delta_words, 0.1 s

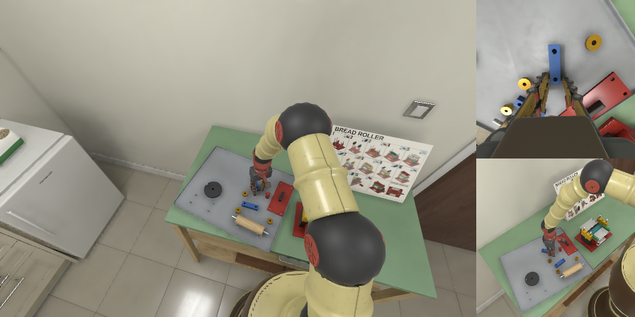R 101 949 549, 0 100 0, 95 0 32, 33. Base. Camera 974, 0 79 62, 100 0 0

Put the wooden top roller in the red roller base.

R up 20 tipaway 0
